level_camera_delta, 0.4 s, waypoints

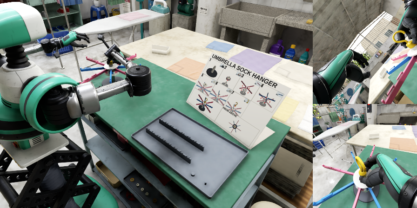R -269 573 1167, -54 74 40, 59 0 81, 20, tips 15 28 124, 24 64 125, 6 63 125, -10 41 57, -21 40 52. L -431 504 1281, 67 52 53, -58 81 -7, 18, tips 15 -30 125, 24 -63 125, 6 -63 125, -10 -40 66, -21 -39 60. Base. Camera 1578, 0 61 80, 100 0 0

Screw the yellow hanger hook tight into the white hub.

R501500500499555500485t502521494i499490497m500490496r499502499l500502498 L500500500500500500499t500500500r500500500l500500500 B500500500
